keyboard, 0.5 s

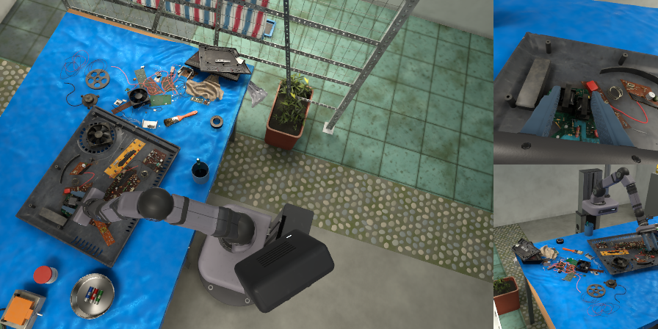R -570 1367 335, -71 64 29, 38 0 93, 51. Camera 2151, 7 94 34, 100 -7 0

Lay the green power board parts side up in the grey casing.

> f6 z15
